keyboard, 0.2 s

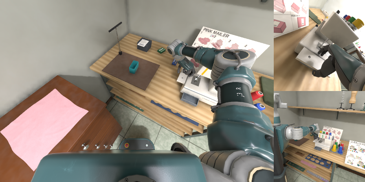R 357 523 471, 14 99 -7, 86 -15 -49, 65, tips 15 7 125, 24 87 126, 6 87 125, -10 40 66, -21 39 59. Base. Head 0 59. Camera 620, 0 86 51, 100 0 0

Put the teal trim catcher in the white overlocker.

> a7 r10 w4
